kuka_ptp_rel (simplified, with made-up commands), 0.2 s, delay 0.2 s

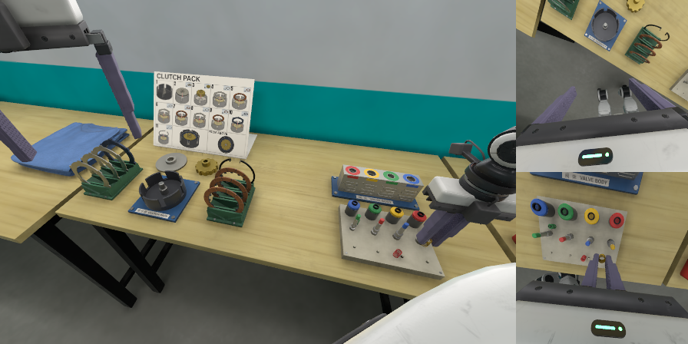R joints 27 129 -61 127 106 -50 40, 209 -504 83, 0 0 -100, -62 -79 0, 16. L joints 129 15 -108 68 -53 98 -130, 492 87 350, 0 0 -100, 0 -100 0, 128. Torso joints 320. Base. Camera 146 -36 516, 68 -32 -66, -43 -91 0

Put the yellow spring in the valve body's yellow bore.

R: PTP_REL {A1 -4.85, A2 -5.81, A3 9.86, A4 -7.51, A5 0.45, A6 -6.12, A7 1.02}
R: GRIP(10.4)
L: PTP_REL {A1 0.07, A2 0.13, A3 0.02, A4 0.15, A5 0.01, A6 -0.01, A7 0.03}
